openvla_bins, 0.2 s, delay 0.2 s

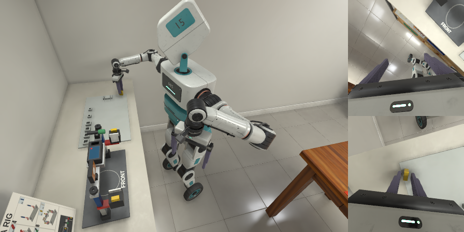R -467 -220 1615, -4 74 67, -15 66 -74, 35. L 62 174 769, -4 74 67, -88 -35 33, 128. Base. Camera 989, 4 -74 -67

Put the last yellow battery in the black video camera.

128 128 128 128 128 128 0 128 128 128 128 128 128 255 128 128 128
